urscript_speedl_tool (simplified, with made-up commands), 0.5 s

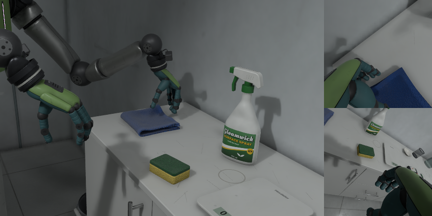R -195 340 710, 1 100 0, 98 -1 18, 50, tips 15 14 124, 21 79 125, 4 79 125, -12 80 122, -28 82 109. L 32 436 1187, -21 94 -26, -86 -30 -42, 76, tips 15 1 126, 21 -88 129, 4 -92 128, -15 -93 124, -31 -93 108. Camera 497, 2 35 94, 100 -5 0

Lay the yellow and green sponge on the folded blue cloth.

right: speedl(in_tool([0.000, 0.000, 0.000, 0.00, 0.00, 0.00]), a=5)
right: rq_move(120)
right: set_thumb([0.000, 0.000, 0.000])
right: set_index([0.000, 0.000, 0.000])
right: set_middle([0.000, 0.000, 0.000])
right: set_ring([0.000, 0.000, 0.000])
right: set_little([0.000, 0.000, 0.000])
left: speedl(in_tool([0.104, 0.060, -0.071, 0.26, 0.21, -0.14]), a=5)
left: rq_move(10)
left: set_thumb([0.000, 0.000, 0.000])
left: set_index([0.000, -0.009, -0.002])
left: set_middle([0.000, -0.008, -0.002])
left: set_ring([0.003, -0.005, -0.001])
left: set_little([0.003, -0.011, -0.004])
